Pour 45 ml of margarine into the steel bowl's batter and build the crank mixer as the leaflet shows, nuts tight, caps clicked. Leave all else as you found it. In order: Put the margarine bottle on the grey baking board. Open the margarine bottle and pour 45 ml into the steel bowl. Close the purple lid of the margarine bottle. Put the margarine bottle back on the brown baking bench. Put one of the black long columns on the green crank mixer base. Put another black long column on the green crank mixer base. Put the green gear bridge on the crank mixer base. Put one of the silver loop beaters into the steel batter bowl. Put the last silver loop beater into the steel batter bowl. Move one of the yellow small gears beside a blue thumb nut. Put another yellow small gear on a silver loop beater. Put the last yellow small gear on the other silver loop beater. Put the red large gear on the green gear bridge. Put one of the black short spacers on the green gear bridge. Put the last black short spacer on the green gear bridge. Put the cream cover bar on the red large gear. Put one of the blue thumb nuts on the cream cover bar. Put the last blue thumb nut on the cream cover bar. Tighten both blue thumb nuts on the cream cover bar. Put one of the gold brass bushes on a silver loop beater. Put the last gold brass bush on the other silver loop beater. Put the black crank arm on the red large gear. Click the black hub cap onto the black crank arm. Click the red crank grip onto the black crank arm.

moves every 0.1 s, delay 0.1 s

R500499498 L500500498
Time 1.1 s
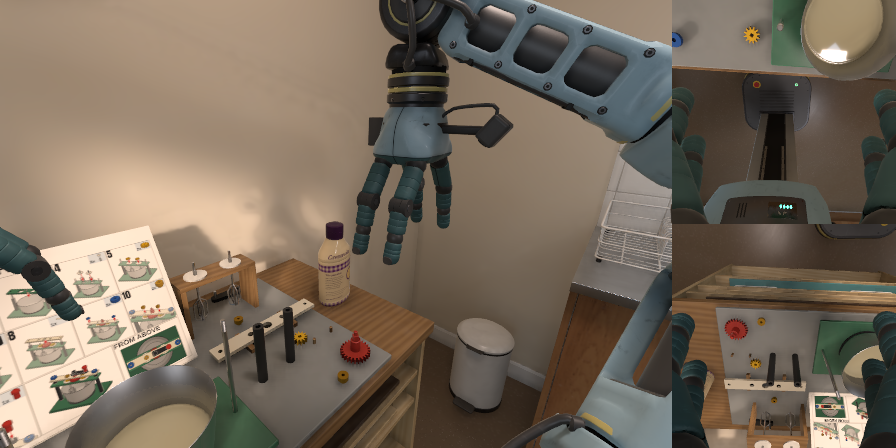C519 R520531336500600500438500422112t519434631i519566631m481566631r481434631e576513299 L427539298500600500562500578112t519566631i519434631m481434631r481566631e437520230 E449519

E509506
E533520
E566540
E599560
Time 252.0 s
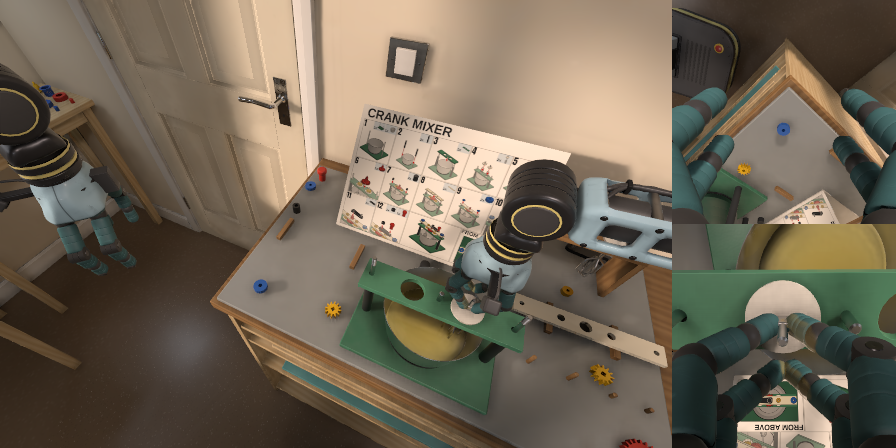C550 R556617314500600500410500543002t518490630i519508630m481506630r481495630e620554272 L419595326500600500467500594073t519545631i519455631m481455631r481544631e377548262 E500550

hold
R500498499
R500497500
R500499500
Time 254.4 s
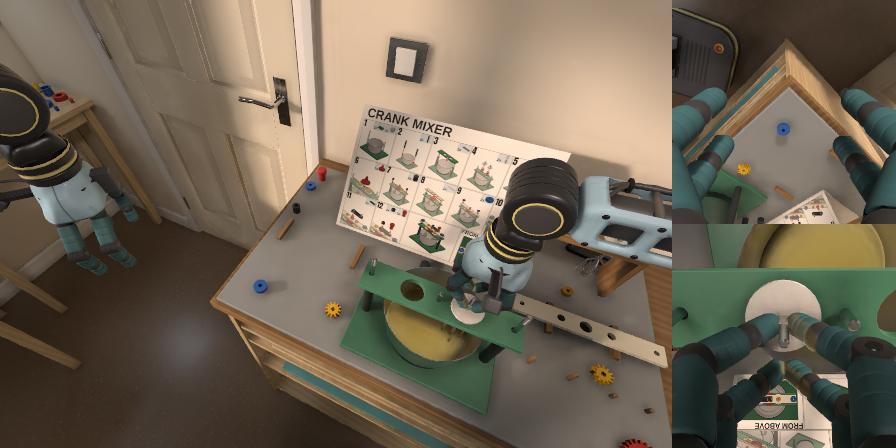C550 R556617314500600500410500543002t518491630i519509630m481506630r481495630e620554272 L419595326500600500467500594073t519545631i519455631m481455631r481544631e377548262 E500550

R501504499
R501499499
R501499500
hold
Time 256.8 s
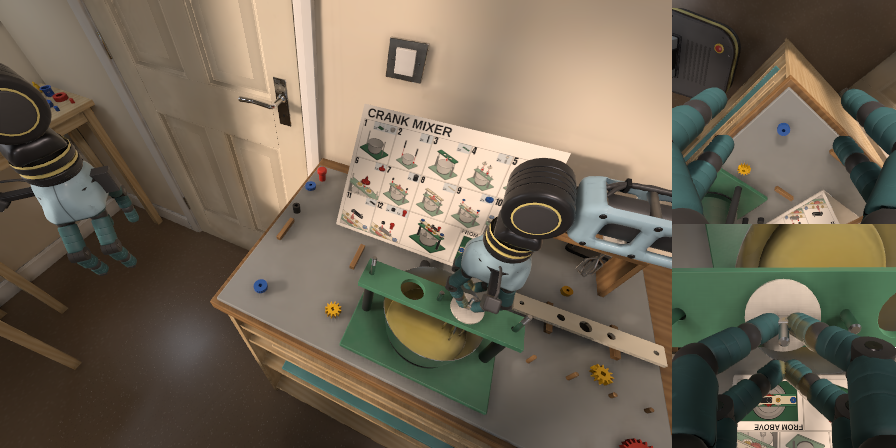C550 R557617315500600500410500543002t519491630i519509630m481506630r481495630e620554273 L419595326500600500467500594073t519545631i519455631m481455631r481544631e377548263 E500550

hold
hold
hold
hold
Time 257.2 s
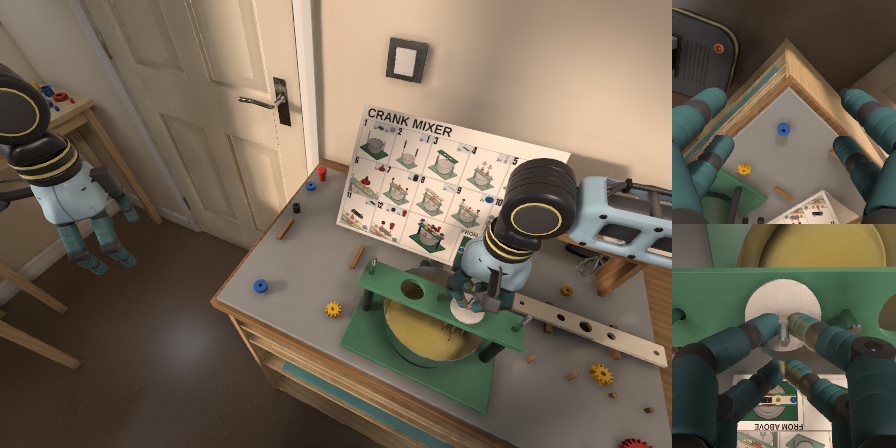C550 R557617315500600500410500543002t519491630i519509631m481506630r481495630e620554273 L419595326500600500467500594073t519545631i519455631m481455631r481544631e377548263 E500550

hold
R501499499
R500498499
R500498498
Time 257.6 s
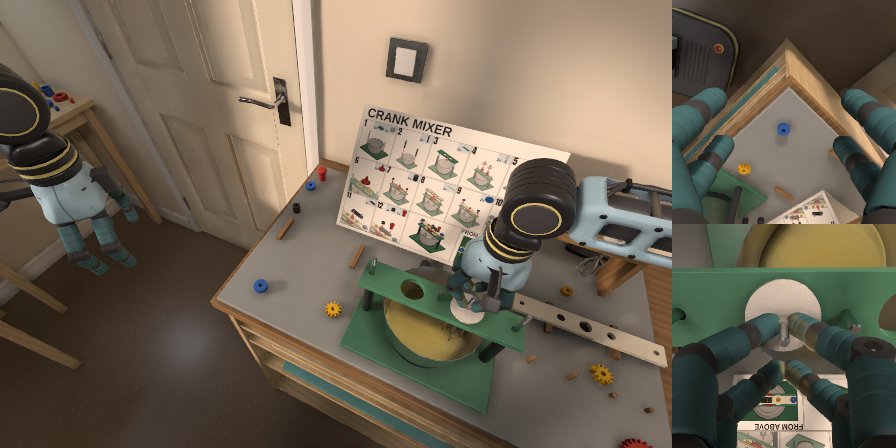C550 R557617315500600500410500543002t519491630i519509631m481506630r481495630e620554273 L419595326500600500467500594073t519545631i519455631m481455631r481544631e377548263 E500550

R500500497
R500503497
R500505498i500485493
R500505498
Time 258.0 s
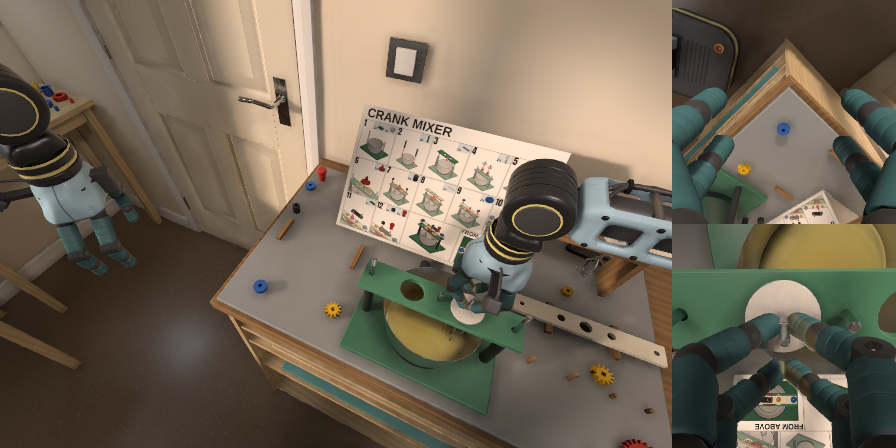C550 R556617314500600500410500543002t518491630i519509631m481506630r481495630e620554272 L419595326500600500467500594073t519545631i519455631m481455631r481544631e377548262 E500550

R501499499
hold
hold
hold
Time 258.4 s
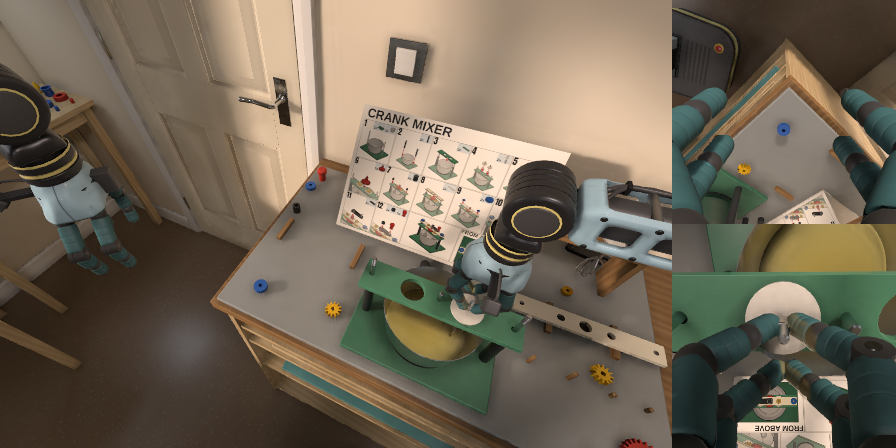C550 R557617314500600500410500543002t518491630i519509630m481506630r481495630e620554272 L419595326500600500467500594073t519545631i519455631m481455631r481544631e377548263 E500550

R500500499
hold
R500500499
hold
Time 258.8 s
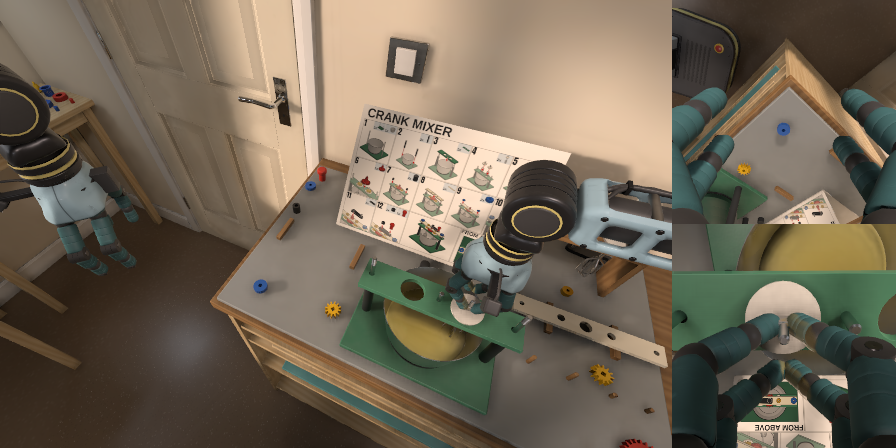C550 R556617314500600500410500543002t518491630i519509630m481506630r481495630e620554272 L419595326500600500467500594073t519545631i519455631m481455631r481544631e377548262 E500550

hold
hold
hold
hold
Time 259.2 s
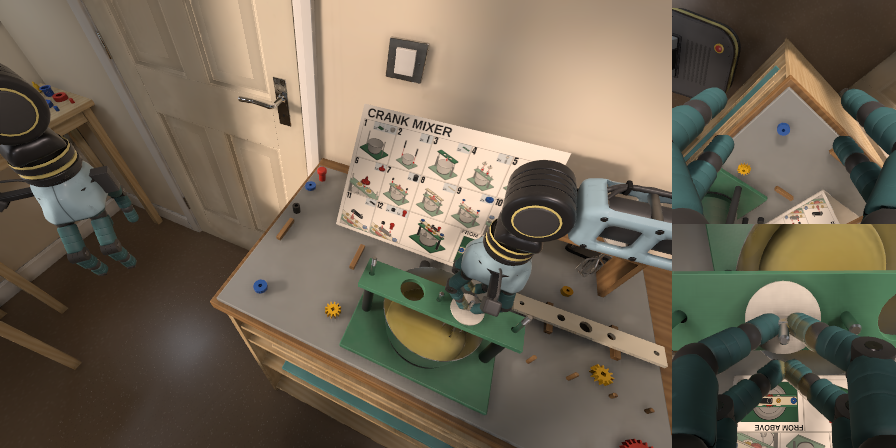C550 R556617314500600500410500543002t518491630i519509630m481506630r481495630e620554272 L419595326500600500467500594073t519545631i519455631m481455631r481544631e377548262 E500550

hold
hold
hold
hold
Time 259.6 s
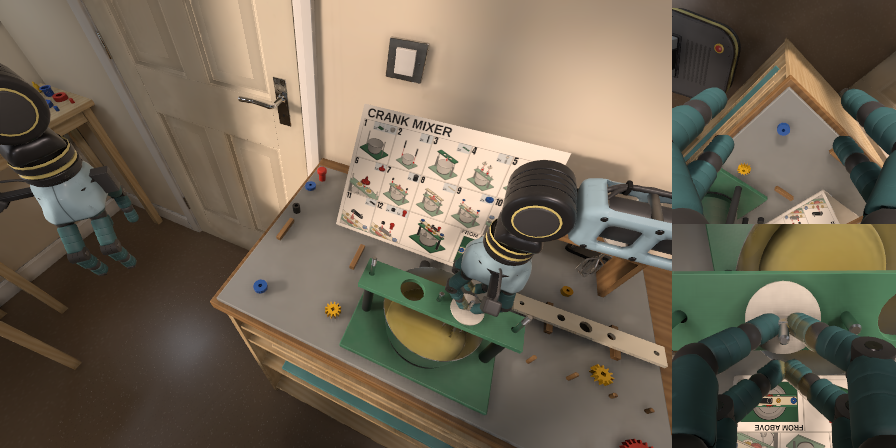C550 R556617314500600500410500543002t518491630i519509630m481506630r481495630e620554272 L419595326500600500467500594073t519545631i519455631m481455631r481544631e377548262 E500550

hold
hold
hold
hold
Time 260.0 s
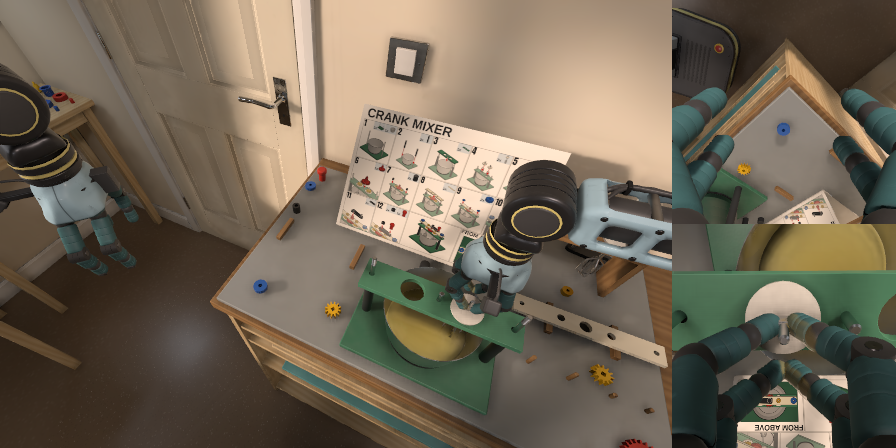C550 R556617314500600500410500543002t518491630i519509630m481506630r481495630e620554272 L419595326500600500467500594073t519545631i519455631m481455631r481544631e377548262 E500550

hold
hold
hold
hold
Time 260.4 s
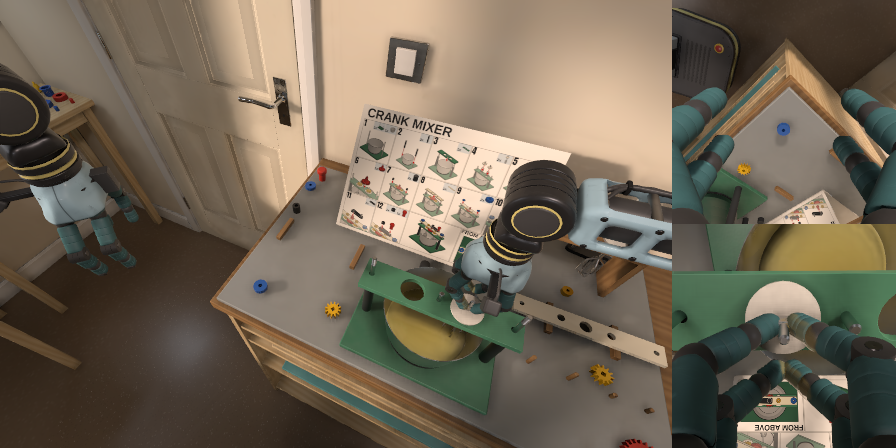C550 R556617314500600500410500543002t518491630i519509630m481506630r481495630e620554272 L419595326500600500467500594073t519545631i519455631m481455631r481544631e377548262 E500550

hold
hold
hold
hold
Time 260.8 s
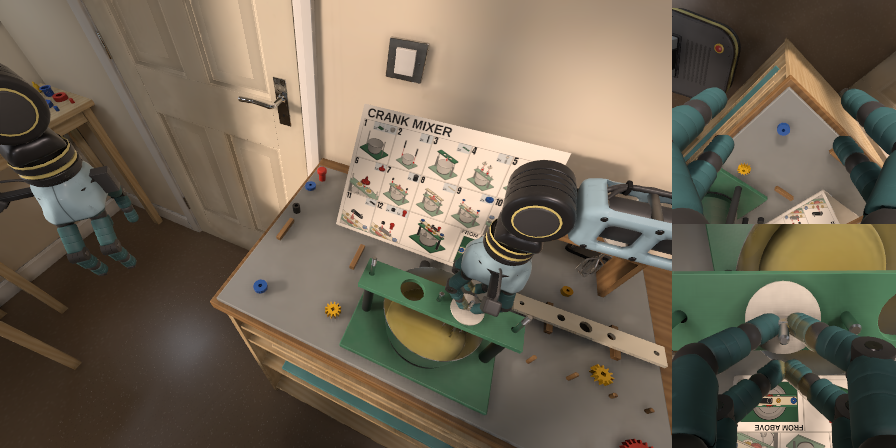C550 R556617314500600500410500543002t518491630i519509630m481506630r481495630e620554272 L419595326500600500467500594073t519545631i519455631m481455631r481544631e377548262 E500550

hold
hold
hold
hold
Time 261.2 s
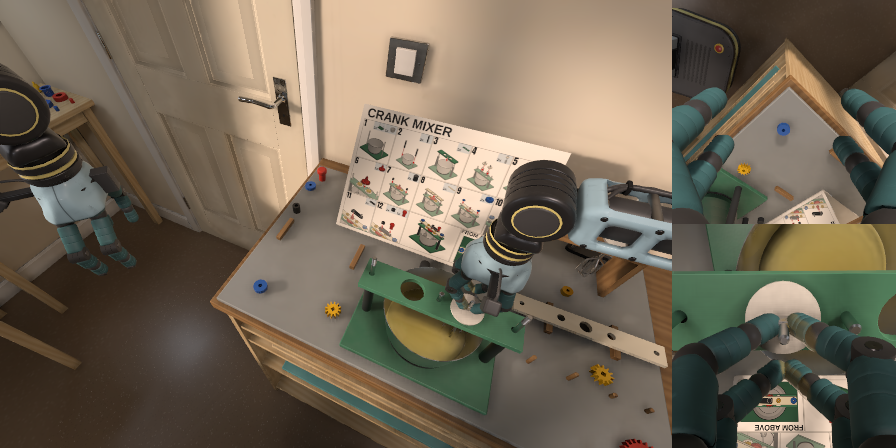C550 R556617314500600500410500543002t518491630i519509630m481506630r481495630e620554272 L419595326500600500467500594073t519545631i519455631m481455631r481544631e377548262 E500550

hold
hold
hold
hold
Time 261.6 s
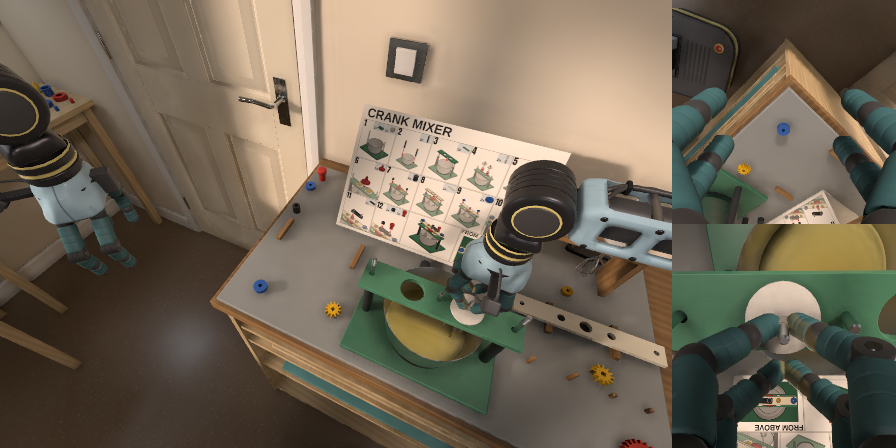C550 R556617314500600500410500543002t518491630i519509630m481506630r481495630e620554272 L419595326500600500467500594073t519545631i519455631m481455631r481544631e377548262 E500550

hold
hold
hold
hold
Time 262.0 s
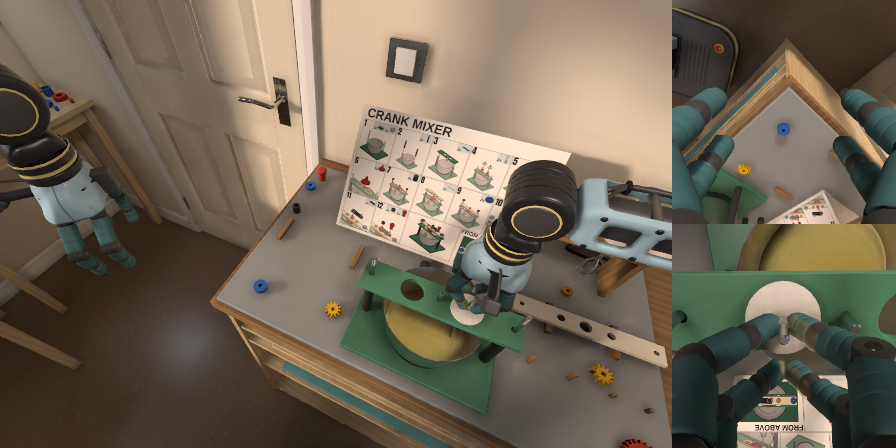C550 R556617314500600500410500543002t518491630i519509630m481506630r481495630e620554272 L419595326500600500467500594073t519545631i519455631m481455631r481544631e377548262 E500550

hold
hold
hold
hold
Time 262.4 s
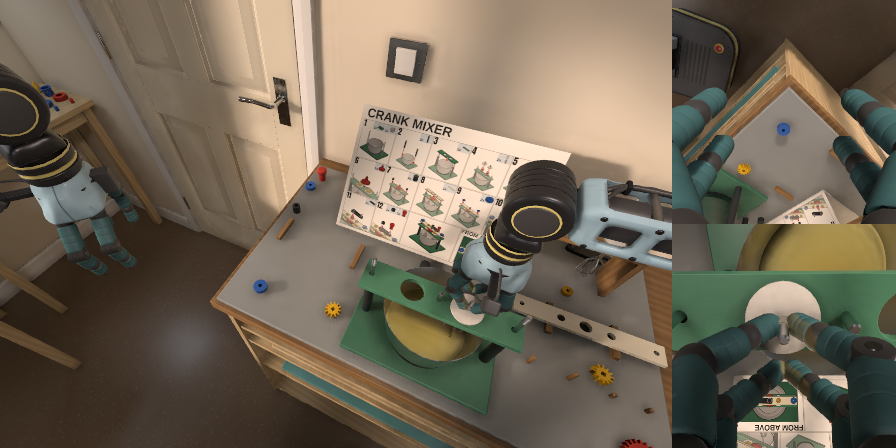C550 R556617314500600500410500543002t518491630i519509630m481506630r481495630e620554272 L419595326500600500467500594073t519545631i519455631m481455631r481544631e377548262 E500550

hold
hold
hold
hold
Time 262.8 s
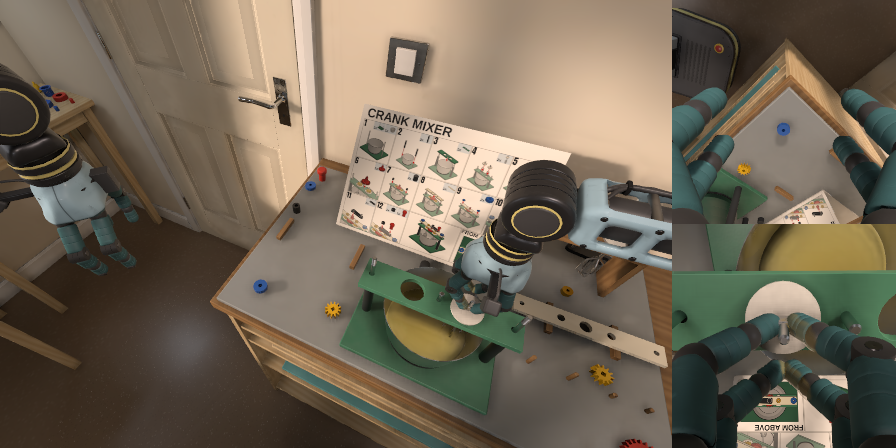C550 R556617314500600500410500543002t518491630i519509630m481506630r481495630e620554272 L419595326500600500467500594073t519545631i519455631m481455631r481544631e377548262 E500550

hold
hold
hold
hold
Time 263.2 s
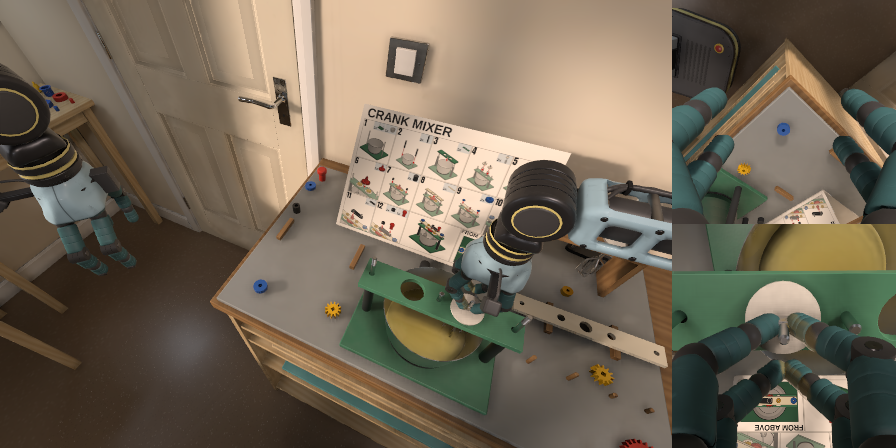C550 R556617314500600500410500543002t518491630i519509630m481506630r481495630e620554272 L419595326500600500467500594073t519545631i519455631m481455631r481544631e377548262 E500550

hold
hold
hold
hold
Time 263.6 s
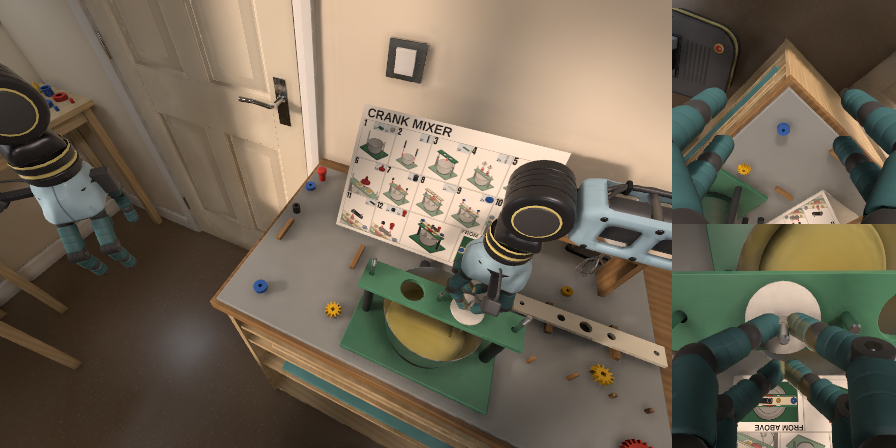C550 R556617314500600500410500543002t518491630i519509630m481506630r481495630e620554272 L419595326500600500467500594073t519545631i519455631m481455631r481544631e377548262 E500550

hold
hold
hold
hold
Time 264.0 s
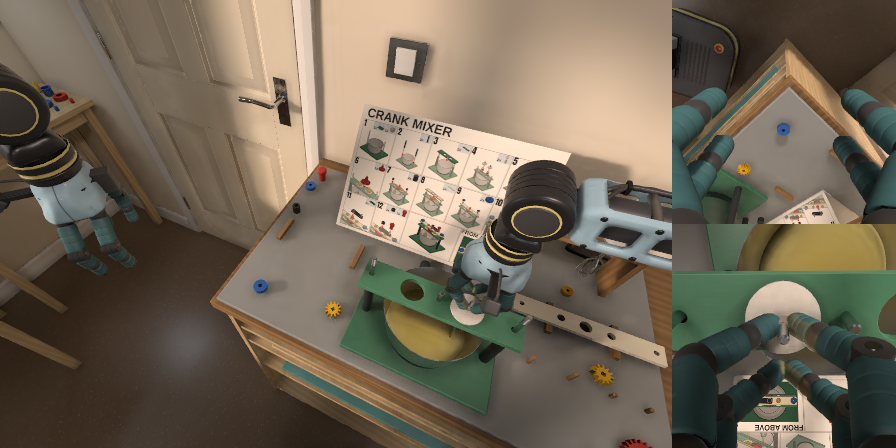C550 R556617314500600500410500543002t518491630i519509630m481506630r481495630e620554272 L419595326500600500467500594073t519545631i519455631m481455631r481544631e377548262 E500550

hold
Rt500508497i500484492
hold
hold
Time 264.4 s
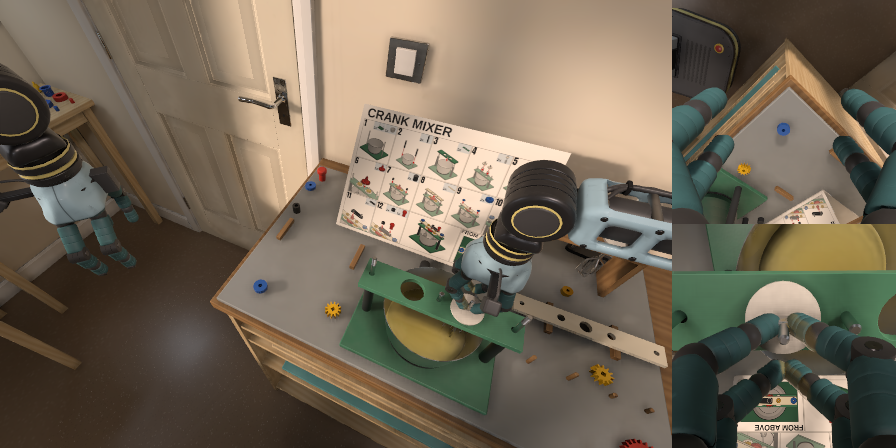C550 R556617314500600500410500543002t518490630i519508630m481506630r481495630e620554272 L419595326500600500467500594073t519545631i519455631m481455631r481544631e377548262 E500550

hold
hold
hold
hold
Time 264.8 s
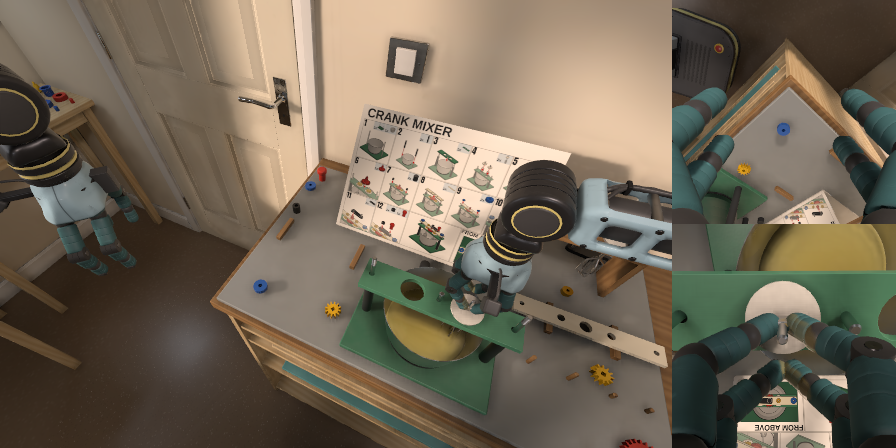C550 R556617314501600500410500543002t518490630i519508630m481506630r481495630e620554272 L419595326500600500467500594073t519545631i519455631m481455631r481544631e377548262 E500550

hold
hold
hold
hold
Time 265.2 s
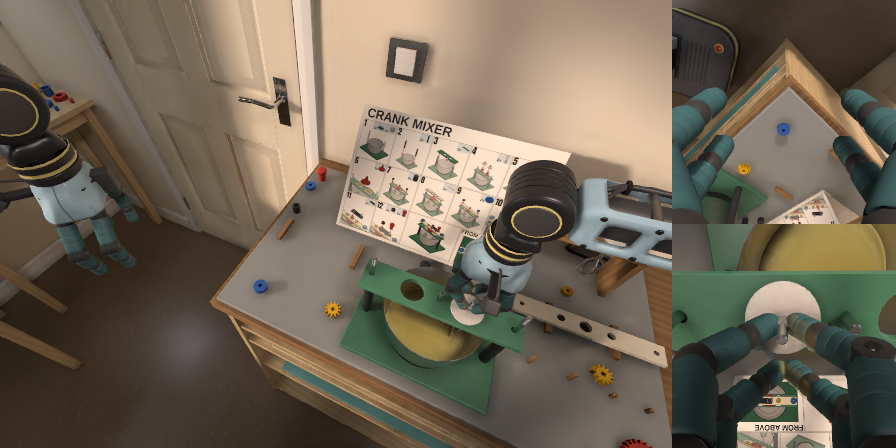C550 R556617314501600500410500543002t518490630i519508630m481506630r481495630e620554272 L419595326500600500467500594073t519545631i519455631m481455631r481544631e377548262 E500550

hold
hold
hold
hold
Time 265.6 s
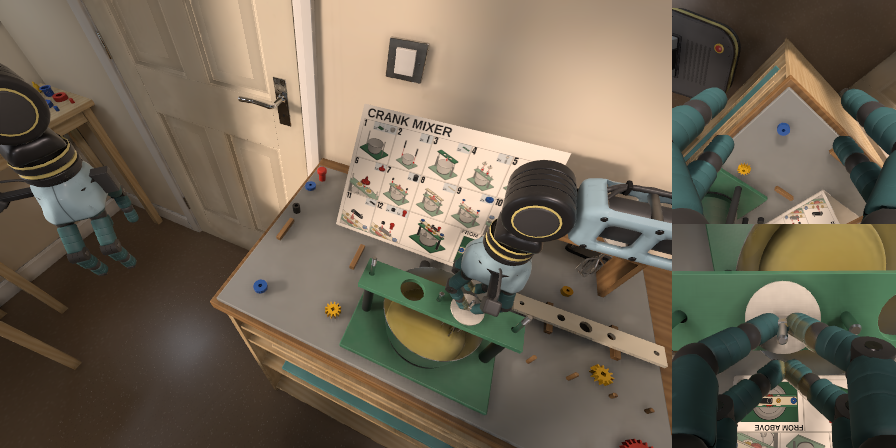C550 R556617314501600500410500543002t518490630i519508630m481506630r481495630e620554272 L419595326500600500467500594073t519545631i519455631m481455631r481544631e377548262 E500550

hold
hold
hold
hold
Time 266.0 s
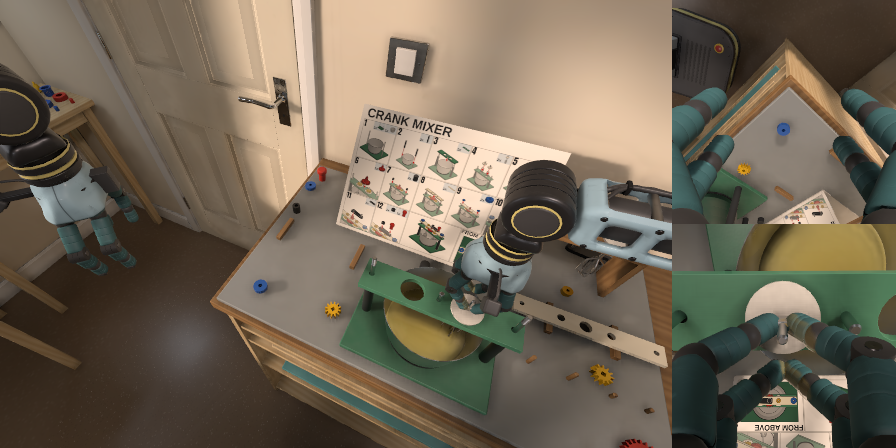C550 R556617314501600500410500543002t518490630i519508630m481506630r481495630e620554272 L419595326500600500467500594073t519545631i519455631m481455631r481544631e377548262 E500550

hold
hold
hold
hold
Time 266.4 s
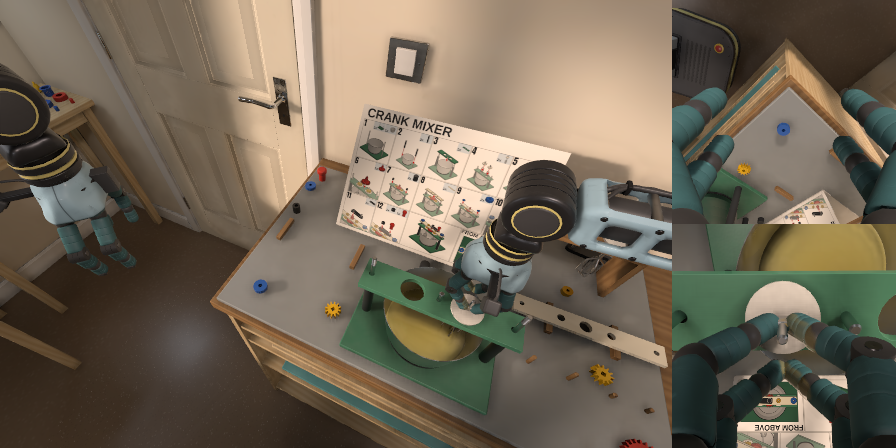C550 R556617314501600500410500543002t518490630i519508630m481506630r481495630e620554272 L419595326500600500467500594073t519545631i519455631m481455631r481544631e377548262 E500550

hold
hold
hold
hold
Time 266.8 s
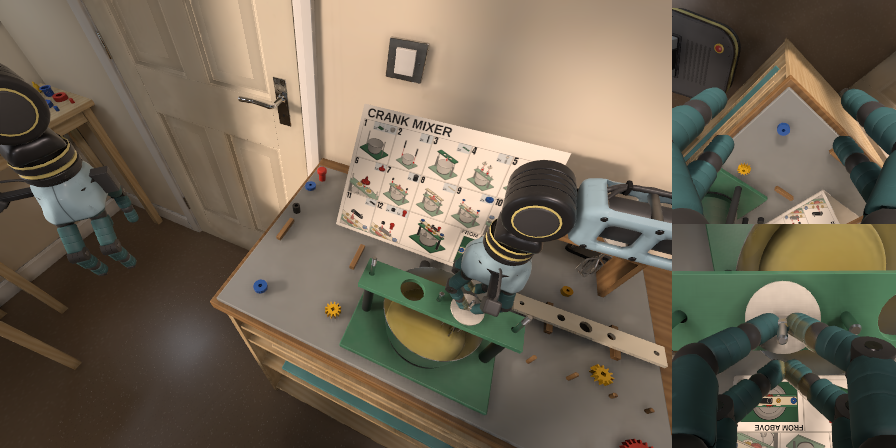C550 R556617314501600500410500543002t518490630i519508630m481506630r481495630e620554272 L419595326500600500467500594073t519545631i519455631m481455631r481544631e377548262 E500550

hold
hold
hold
hold
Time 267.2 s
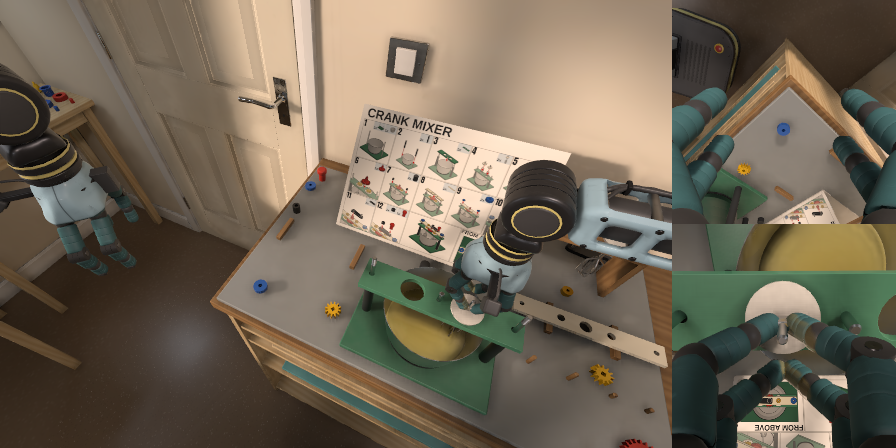C550 R556617314501600500410500543002t518490630i519508630m481506630r481495630e620554272 L419595326500600500467500594073t519545631i519455631m481455631r481544631e377548262 E500550

hold
hold
hold
hold
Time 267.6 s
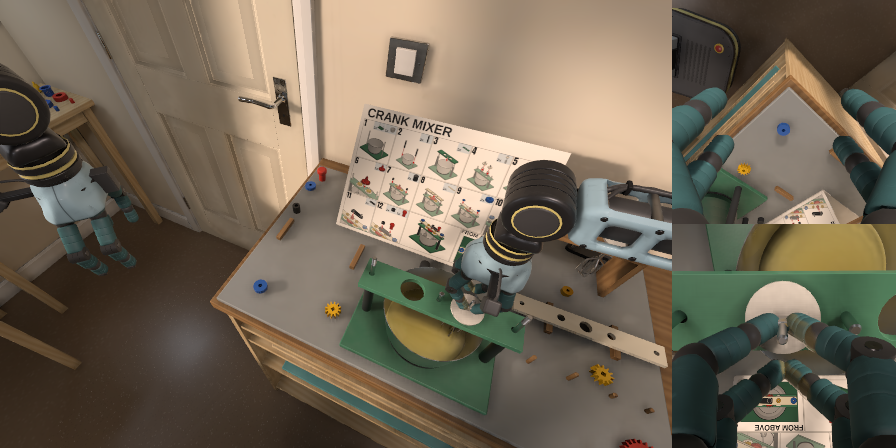C550 R556617314501600500410500543002t518490630i519508630m481506630r481495630e620554272 L419595326500600500467500594073t519545631i519455631m481455631r481544631e377548262 E500550

hold
hold
hold
hold
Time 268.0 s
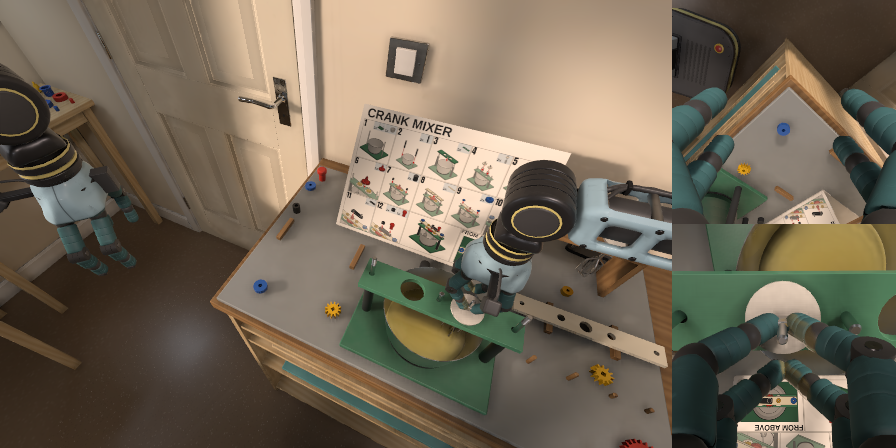C550 R556617314501600500410500543002t518490630i519508630m481506630r481495630e620554272 L419595326500600500467500594073t519545631i519455631m481455631r481544631e377548262 E500550

hold
hold
hold
hold
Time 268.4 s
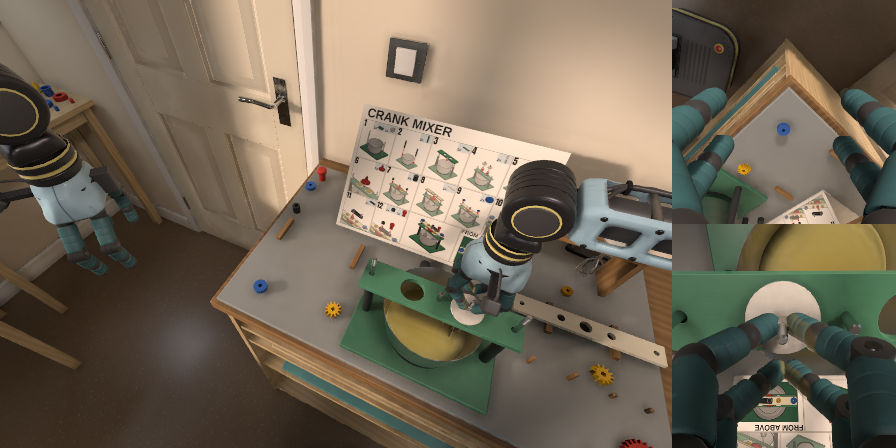C550 R556617314501600500410500543002t518490630i519508630m481506630r481495630e620554272 L419595326500600500467500594073t519545631i519455631m481455631r481544631e377548262 E500550

hold
hold
hold
hold
